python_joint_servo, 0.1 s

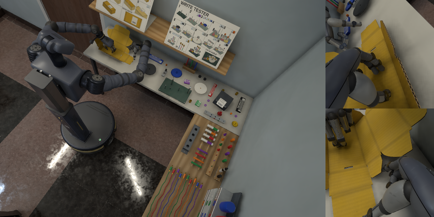R joints 62 31 -55 57 96 -77 -27, 608 -167 826, -39 20 -90, 62 77 -10, 71, tips 15 -12 123, 15 104 124, 6 43 74, -10 41 66, -22 39 59. L joints 73 30 -87 87 93 -49 -38, 548 21 818, 11 0 -99, -7 100 -1, 40, tips 15 -20 124, 24 -74 125, 6 -75 125, -10 -40 66, -22 -39 60. Torso joints 631. Base. Camera -424 -790 2324, 42 9 -90, 44 -89 12
right.servo_j([1.078, 0.536, -0.967, 0.998, 1.678, -1.338, -0.463])
right.gripper.move(0.071)
right.move_thumb(0.015, -0.012, 0.123)
right.move_index(0.015, 0.104, 0.124)
right.move_middle(0.006, 0.043, 0.074)
right.move_ring(-0.010, 0.041, 0.066)
right.move_little(-0.022, 0.039, 0.059)
left.servo_j([1.282, 0.527, -1.516, 1.518, 1.620, -0.859, -0.659])
left.gripper.move(0.040)
left.move_thumb(0.015, -0.020, 0.124)
left.move_index(0.024, -0.074, 0.125)
left.move_middle(0.006, -0.075, 0.125)
left.move_ring(-0.010, -0.040, 0.066)
left.move_little(-0.022, -0.039, 0.060)
torso.move(0.631)
base.move(0.000, 0.000, 0.000)

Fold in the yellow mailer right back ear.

right.servo_j([1.082, 0.528, -0.953, 0.973, 1.706, -1.396, -0.596])
right.move_index(0.016, 0.105, 0.124)
right.move_middle(0.006, 0.043, 0.075)
right.move_little(-0.021, 0.039, 0.059)
left.servo_j([1.267, 0.512, -1.533, 1.493, 1.606, -0.855, -0.667])
left.gripper.move(0.050)
left.move_thumb(0.014, -0.017, 0.124)
left.move_index(0.025, -0.089, 0.126)
left.move_little(-0.021, -0.039, 0.059)
torso.move(0.630)
